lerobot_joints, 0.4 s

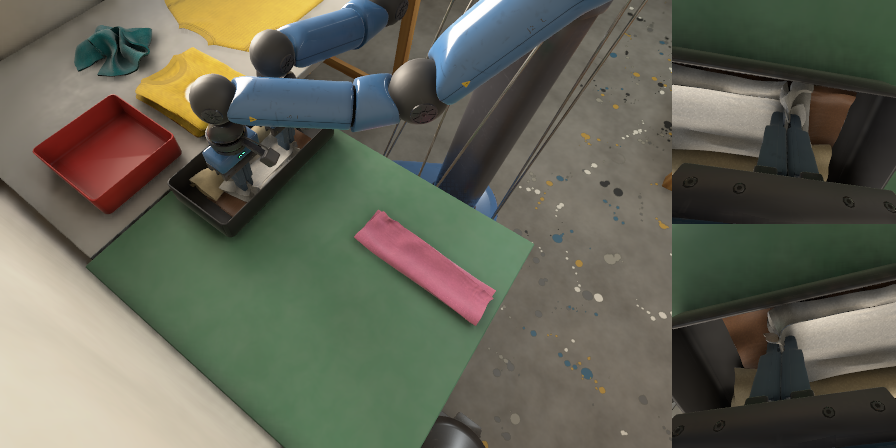R joints -24 10 97 0 -106 87, 459 -52 839, 0 0 -100, 90 44 0, 5. L joints -23 31 65 0 -96 -41, 577 10 838, 0 0 -100, 89 45 0, 5. Torso joints 696. Base. Camera 600 497 1503, -21 -42 -88, -91 42 1
{"right_j1.pos": -23.5, "right_j2.pos": 9.8, "right_j3.pos": 96.5, "right_j4.pos": -0.2, "right_j5.pos": -106.5, "right_j6.pos": 87.3, "right_grip.pos": 5, "left_j1.pos": -22.6, "left_j2.pos": 30.9, "left_j3.pos": 64.6, "left_j4.pos": -0.2, "left_j5.pos": -95.5, "left_j6.pos": -40.7, "left_grip.pos": 6, "t1.pos": 696.4, "forward.pos": 0.0, "left.pos": 0.0, "turn_left.pos": 0.0}

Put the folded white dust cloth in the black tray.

{"right_j1.pos": -23.6, "right_j2.pos": 9.8, "right_j3.pos": 96.1, "right_j4.pos": -0.2, "right_j5.pos": -106.1, "right_j6.pos": 87.4, "right_grip.pos": 0, "left_j1.pos": -22.6, "left_j2.pos": 30.7, "left_j3.pos": 64.4, "left_j4.pos": -0.3, "left_j5.pos": -95.1, "left_j6.pos": -40.6, "left_grip.pos": 0, "t1.pos": 696.3, "forward.pos": 0.0, "left.pos": 0.1, "turn_left.pos": 0.0}
